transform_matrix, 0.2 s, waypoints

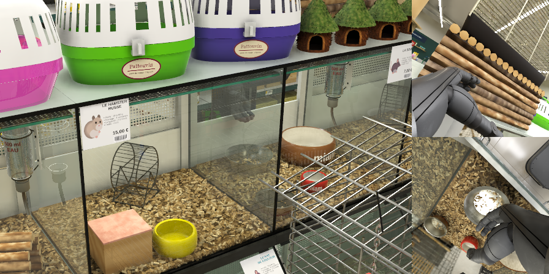R 477 -389 178, 98 -3 -20, -20 0 -98, 32, tips 12 17 105, 18 62 105, 3 62 105, -10 62 102, -23 64 92. L 302 -63 483, 30 -95 -6, -88 -24 -42, 81, tips 13 10 103, 18 -89 104, 3 -90 105, -11 -90 102, -24 -88 86. Camera 1754 -1384 797, -76 51 -40, 55 83 1
right matrix: -0.031 -0.198 0.980 0.477 -1.000 -0.001 -0.031 -0.389 0.007 -0.980 -0.198 0.178; gripper: 0.032; thumb: 0.012 0.017 0.105; index: 0.018 0.062 0.105; middle: 0.003 0.062 0.105; ring: -0.010 0.062 0.102; little: -0.023 0.064 0.092
left matrix: -0.381 -0.876 0.296 0.302 -0.179 -0.244 -0.953 -0.063 0.907 -0.416 -0.064 0.483; gripper: 0.081; thumb: 0.013 0.010 0.103; index: 0.018 -0.089 0.104; middle: 0.003 -0.090 0.105; ring: -0.011 -0.090 0.102; little: -0.024 -0.088 0.086

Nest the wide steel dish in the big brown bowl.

right matrix: -0.156 -0.262 0.952 0.495 -0.980 0.162 -0.116 -0.374 -0.124 -0.951 -0.282 0.157; thumb: 0.012 0.016 0.105; middle: 0.003 0.061 0.105; little: -0.023 0.063 0.092
left matrix: -0.383 -0.875 0.295 0.301 -0.178 -0.243 -0.953 -0.063 0.907 -0.417 -0.063 0.483
